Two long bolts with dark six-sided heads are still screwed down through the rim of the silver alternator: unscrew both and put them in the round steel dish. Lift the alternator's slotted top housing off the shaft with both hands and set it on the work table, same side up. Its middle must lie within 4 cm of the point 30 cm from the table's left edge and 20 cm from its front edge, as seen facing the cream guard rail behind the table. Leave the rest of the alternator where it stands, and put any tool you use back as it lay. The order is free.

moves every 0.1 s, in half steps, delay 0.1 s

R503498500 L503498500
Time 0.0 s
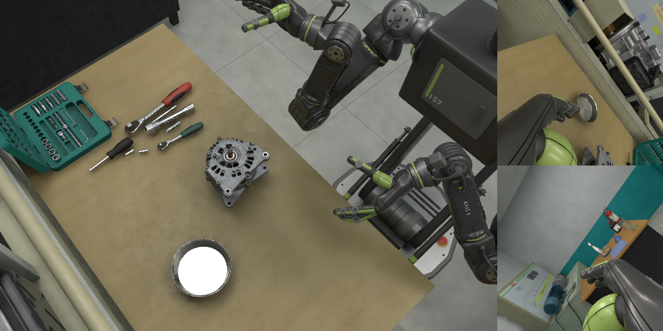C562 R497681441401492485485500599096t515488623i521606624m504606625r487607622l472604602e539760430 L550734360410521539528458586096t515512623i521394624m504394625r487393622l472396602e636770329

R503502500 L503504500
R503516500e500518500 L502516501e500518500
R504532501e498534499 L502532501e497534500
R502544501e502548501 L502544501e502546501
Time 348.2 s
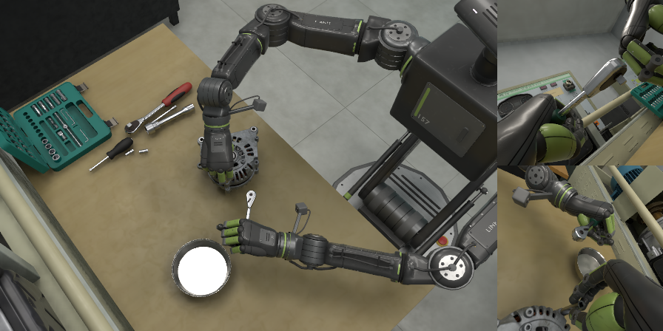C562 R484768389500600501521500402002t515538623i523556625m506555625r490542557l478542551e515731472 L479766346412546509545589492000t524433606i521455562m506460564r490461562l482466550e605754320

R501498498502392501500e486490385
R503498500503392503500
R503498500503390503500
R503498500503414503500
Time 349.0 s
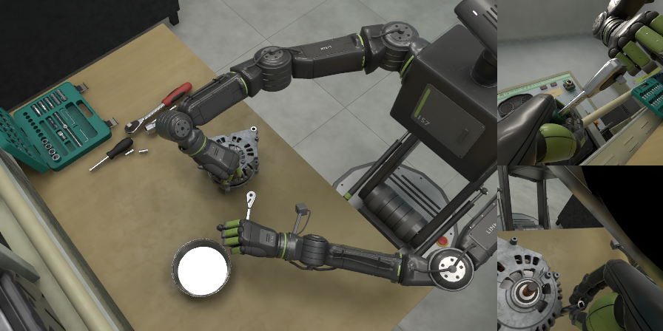C562 R484768389500600499596500473002t514538623i523555625m506555625r490542556l478542551e515727439 L479766346412546509545589492000t524433606i521455562m506460564r490461562l482466550e605754320

Rt501506499i500498500m500497499
Rr500501500
Rt501505499i500498499m500498499
R504498501500502500500t500502499i499499499m500499499
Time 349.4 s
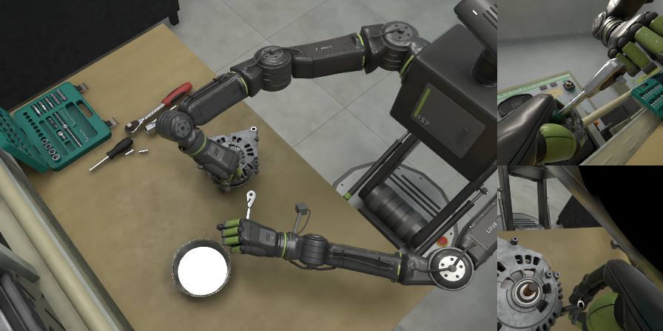C562 R484768389500600500596500473003t515538624i524556626m506555625r490543556l478542551e515727439 L479766346412546509545589492000t524433606i521455562m506460564r490461562l482466550e605754320

R504498501500508500500t500500499i499500500m500500499r500499500
R503498500500538500500t500497500i500502500m500502500
R502496501500578500500t500496500i500504500m500504500e490516598
R503496503498602499500t500493500i500508499m500509500r500499502l500499502
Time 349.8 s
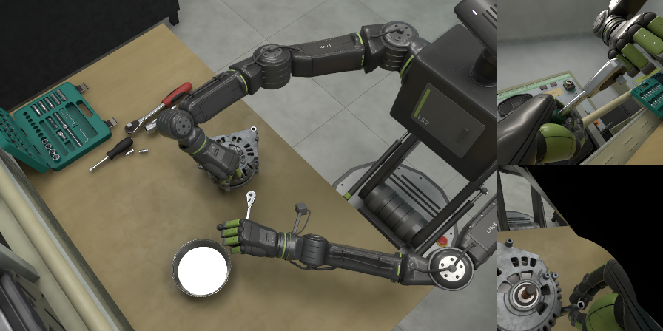C562 R484768388499600501589501454007t514535624i524557625m506557625r490542556l478542551e513729450 L479766345412546509545589492000t524433606i521455562m506460564r490461562l482466550e605754320

R505496504496608499500t500495500i500507500r500499504l500499503
R506494499496606499500l501497504e513506614
R507494498496604499500i500501501m500501501r500499506l501499505
R507494498496600499500
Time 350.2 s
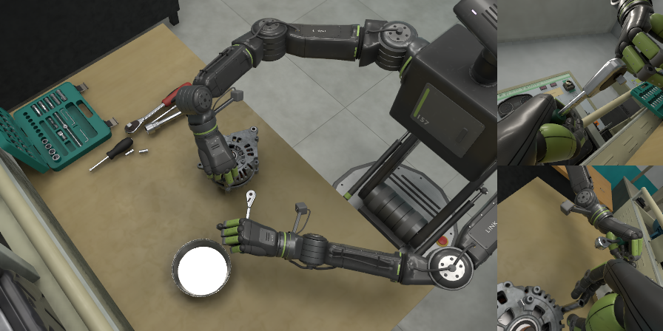C562 R484768389500600501531501405020t514530624i524565625m506565625r490541560l478539555e515730473 L479766346412546509545589492000t524433606i521455562m506460564r490461562l482466550e605754320

R506494499494594501500r500500504l500500503
R506494499496590502500r500500502
R506496499497588500500r500500502l500500502
R504496498497590497500
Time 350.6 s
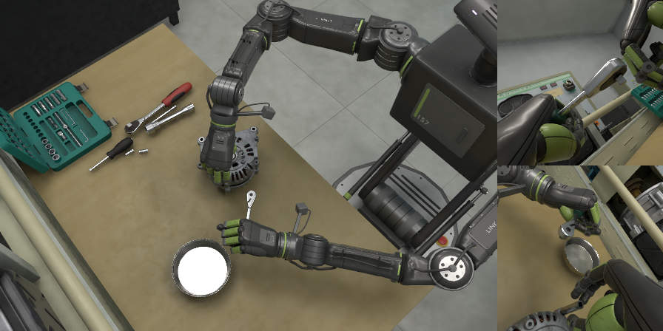C562 R485768389499600501463500407020t514529624i523564626m506564626r490540565l478539559e518728482 L479766346412546509545589492000t524433606i521455562m506460564r490461562l482466550e605754320

R504498498497594497500
R504498498498598499500
R504498498498604499500
R503498497498608499500e482488418
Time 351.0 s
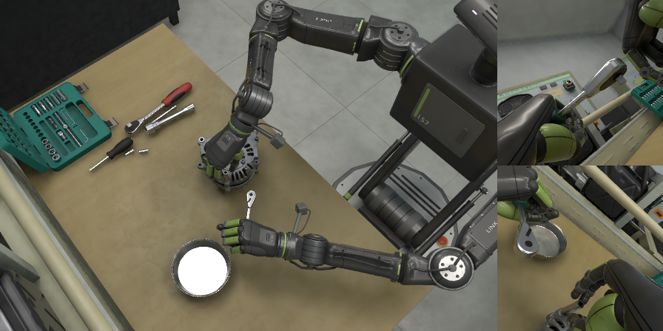C562 R485768389500600500411500454020t514529624i523564626m506564626r490540566l478539560e515728475 L479766346412546509545589492000t524433606i521455562m506460564r490461562l482466550e605754320

R501498498498608499500
R502498501501606498500
R504498501501578498500
hold
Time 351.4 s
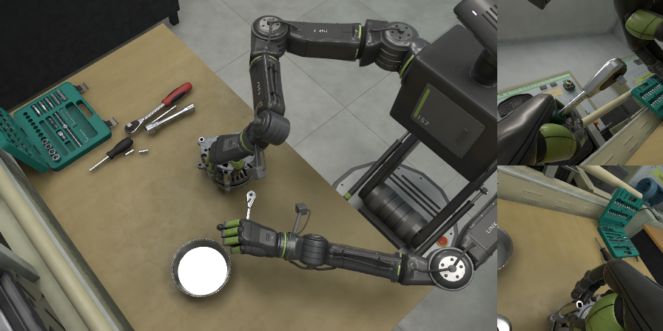C562 R485768389499600499404500528020t514529624i523564626m506564626r490540566l478539560e513727457 L479766345412546509545589492000t524433606i521455562m506460564r490461562l482466550e605755320

R504498501503508500500
hold
hold
Rt501501501i500497500m500497500
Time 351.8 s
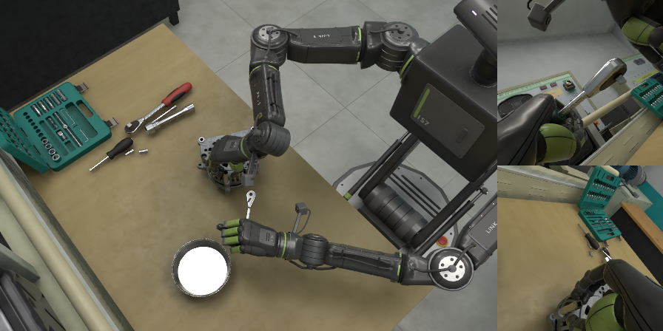C562 R485768389499600500407499536020t514529624i523564626m506564626r490540566l478539560e513727456 L479766346412546509545589492000t524433606i521455562m506460564r490461562l482466550e605755320

Rt501504501i500494500m500494500
Ri500494500
Rt500506500i500495500m500495500
Rt500503499i500498499m500498499
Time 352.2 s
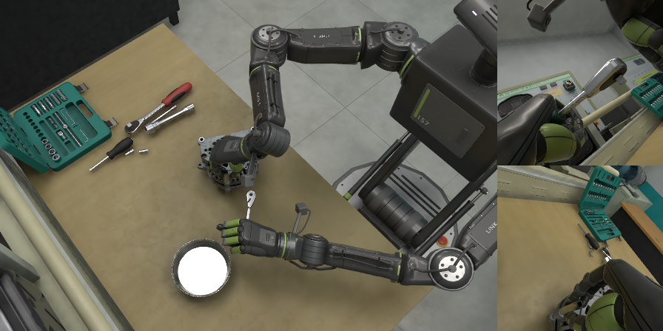C562 R485768389500600500407499536010t515534625i524558626m506558626r490540566l478539560e513727456 L479766346412546509545589492000t524433606i521455562m506460564r490461562l482466550e605755320

Rt500507498i500496499m500496499r500500498l501500498
Rt500502500i500498500m500499500r500500499l501500500
Rt500505499i500497499m500498499r500500499l500500499
R503496500500498500500t500506498i499496498m500497498r500500497l500500497
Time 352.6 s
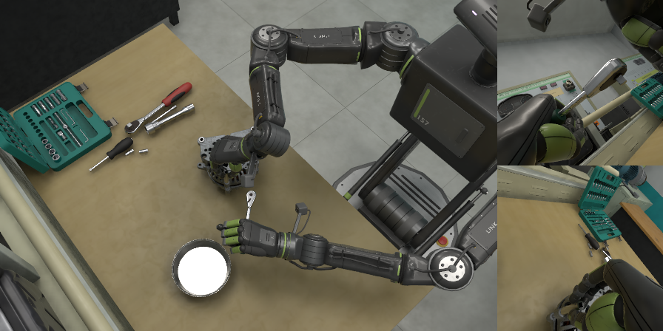C562 R485768389500600500407499536005t515536624i524556626m506556625r490540565l479539559e513727456 L479766346412546509545589492000t524433606i521455562m506460564r490461562l482466550e605755320

R503496500500468500500i499497499m500497499
R503496500500426500500t501506498i499496499r500500497
R503496503502400501500t501508498i499495499m499497499r500500497l501501498e509500593
R503496503502392501500t500509497i499494498m499496498l501501498
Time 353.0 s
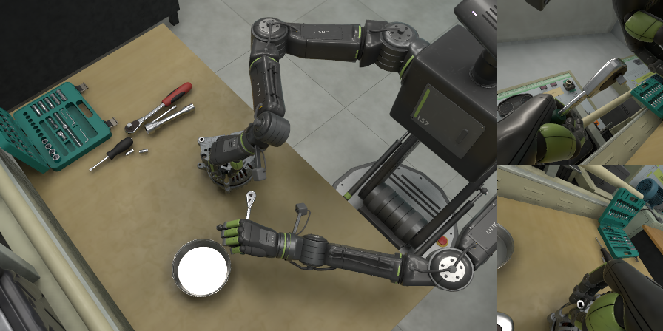C562 R485768389500600500400500491003t516537624i524556626m506555625r490540561l479540556e514727468 L479766346412546509545589492000t524433606i521455562m506460564r490461562l482466550e605754320

R504498501502392501500r500500497l501501498
R503498500500396503500t499507498i499495498m500497499r500501497l500500498
R500496500499402502500t500506498m500498499l500500498
R502496501499406502500i499496499l500501498
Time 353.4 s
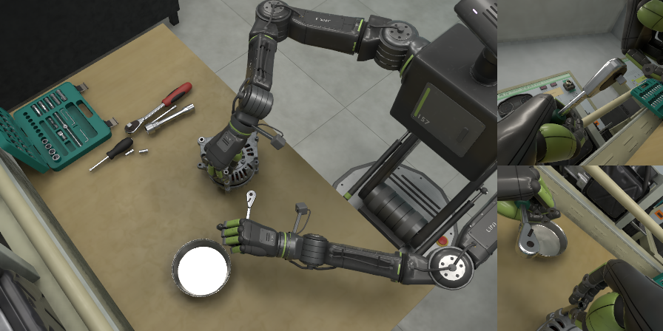C562 R485768389500600501435501424002t515538624i524555625m506555625r490541558l479540553e517728481 L479766346412546509545589492000t524433606i521455562m506460564r490461562l482466550e605754320

R500496500499410502500t501505498i499497499r500501499l500501499
R500498500500412500500t501505499e494506485
R500498500502414501500r500501500l500500501
R500498500502410501500t501507498
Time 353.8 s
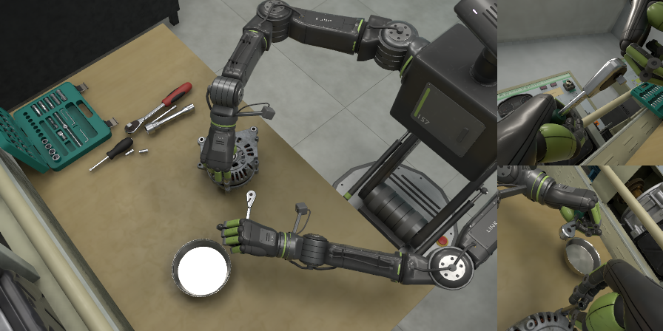C562 R485768389500600501495501400003t515537624i523555625m506555625r490542557l478541552e517730479 L479766346412546509546589492000t524433606i521455562m506460564r490461562l482466550e605754320

R500498500502402501500i499496499
R501500498502396501500t500505499i500497499m500498500
R501500498502392501500t500504499m500499500r500500501e486492385
R503498500503390503500t500503499l501499501
